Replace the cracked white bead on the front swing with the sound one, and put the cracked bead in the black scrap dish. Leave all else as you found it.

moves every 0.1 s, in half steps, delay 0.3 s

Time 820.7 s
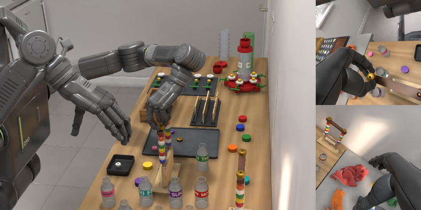C527 R467622456500600500598500481096t515488623i521606624m504606625r487607622l472604602e395622422 L497668545499600499588501548013t515469624i524441625m506440625r490457556l478458551e474638612

Lt500488497i499507498m500506498
Lt500496499i500502499m500502499
Lt500501500i500499500m500499500
Lt500501500i500498500
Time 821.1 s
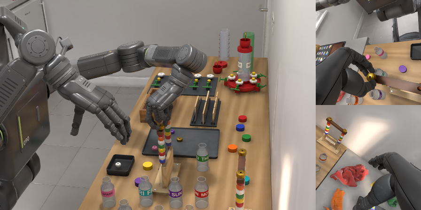C527 R466622457500600500598500481096t515488623i521606624m504606625r487607622l472604602e395622422 L496668545499600499590501544013t515469624i524441625m506440625r490457556l478458551e474637610

Lt500501500i500498500m500498500
Lt500502500i500498500m500498500
Lt500506500i500493500m500493500r500501501l500501501
Lt500505500i500493500r500500503
Lt500502500r500501504l501502505
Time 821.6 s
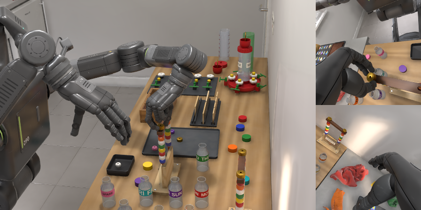C527 R466622456500600500598500480096t515488623i521606624m504606625r487607622l472604602e395622422 L497668545500600500590501544018t515471624i524439625m506438625r490457556l478458551e474637610

Lr500503505l501501503
L499498502500494500500r500502506l501501506
L499500504500454500500r500500504
L499500504501412498500r500499503l500501504
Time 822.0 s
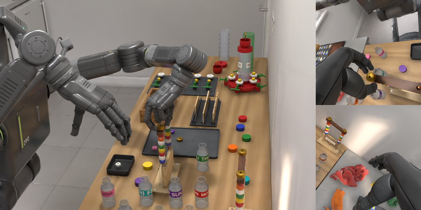C527 R467622456500600500598500481096t515488623i521606624m504606625r487607622l472604602e395622422 L497668545500600500590500544029t515476624i524432625m506431625r490457559l478460553e474637610

L498498508500386500500r500500502e477490615
L496494505498382499500e466476611
L497496503498380499500
L496496501498386499500l501500500e457450574
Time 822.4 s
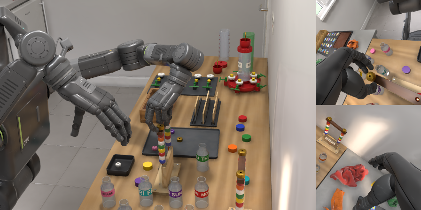C527 R467622456500600500598500480096t515488623i521606624m504606625r487607622l472604602e395622422 L497668545500600501573499568029t515475624i524432625m506431625r490459564l478461559e473637619

L496498501498392499500
L497496501498402499500e462432527
L497498501498408499500
L497498501498410499500
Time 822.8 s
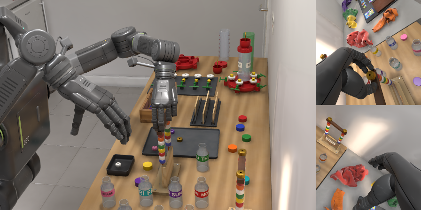C527 R466622457500600500598500481096t515488623i521606624m504606625r487607622l472604602e395622422 L497668545500600501500499600029t515475624i524431625m506431625r490459566l478461560e466631638

L498498499498408499500e479432468
L498498499500404500500
L498496499500396500500
L498496499500390500500e490436406
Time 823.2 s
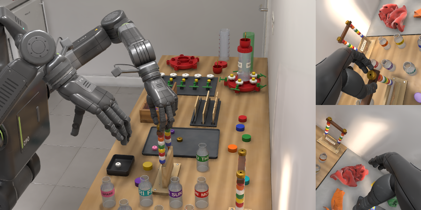C527 R467622456500600500598500480096t515488623i521606624m504606625r487607622l472604602e395622422 L496668545500600500438500579029t515475624i524431625m506431625r490459566l479461560e459617640

L498498499500384500500
L499498502500380500500e491456379
L499500502500380500500
L499496502500380500500
